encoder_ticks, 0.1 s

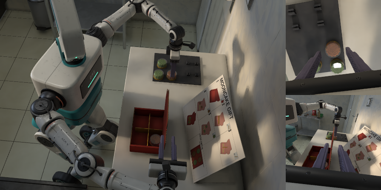R joints 89 31 -63 30 145 -111 -82, 554 -180 275, -25 93 -26, 97 26 0, 30. L joints 120 68 -117 105 99 -87 49, 438 373 72, 3 1 -100, 26 -97 0, 78. Torso joints 256. Base. Camera 613 -734 1256, -18 58 -79, 94 34 4
3063,2400,1327,2393,3699,790,1113,30,3412,2824,713,3241,3175,1063,2607,78,256,0,0,2048

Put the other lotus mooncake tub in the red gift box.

3064,2399,1327,2392,3699,790,1113,30,3400,2825,709,3244,3166,1076,2608,78,255,0,0,2048
